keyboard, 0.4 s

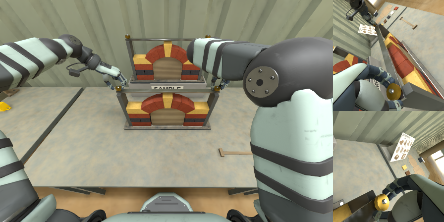R 236 311 427, 0 100 0, 95 0 31, 32, tips 13 17 105, 20 62 105, 5 61 105, -9 35 48. L -228 312 427, 0 100 0, -97 0 -23, 32, tips 11 -18 104, 21 -62 105, 6 -63 106, -8 -35 48. Base. Head 0 48. Camera 603, 0 75 67, 100 0 0

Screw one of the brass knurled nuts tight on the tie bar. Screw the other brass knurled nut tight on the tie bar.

R> f2 q43 z6 ring 0 -1 4 L> d1 f3 q43 z7 ring 0 1 5
